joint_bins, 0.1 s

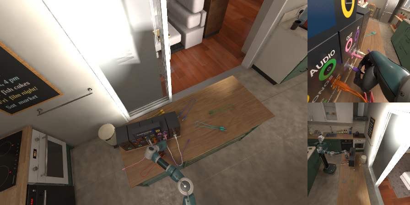R joints 86 7 -93 49 -136 89 -45, 766 -82 980, 43 6 -90, 15 -99 1, 1, tips 18 34 107, 19 55 109, 6 45 63, -10 43 56, -22 42 51. Torso joints 709. Base. Camera 400 -139 2213, 54 4 -84, -14 -98 -14

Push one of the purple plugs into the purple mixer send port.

128 127 128 126 128 127 127 0 128 128 128 128 128 128 128 128 128 128 128 128 128 128 128 128 128 128 128
